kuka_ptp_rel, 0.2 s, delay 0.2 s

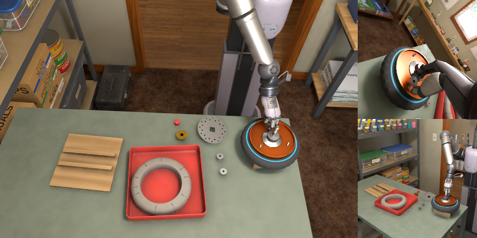R joints 137 10 29 112 71 24 -83, 512 -12 123, -1 0 -100, 97 22 -1, 17, tips 11 24 104, 21 54 106, 5 54 105, -8 35 47. Torso joints 831. Base. Camera 1128 -301 984, -58 -3 -81, -5 100 0

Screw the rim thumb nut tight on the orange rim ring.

PTP_REL {A1 -3.58, A2 -5.20, A3 1.85, A4 -9.38, A5 14.04, A6 13.81, A7 9.95}
GRIP(1.9)
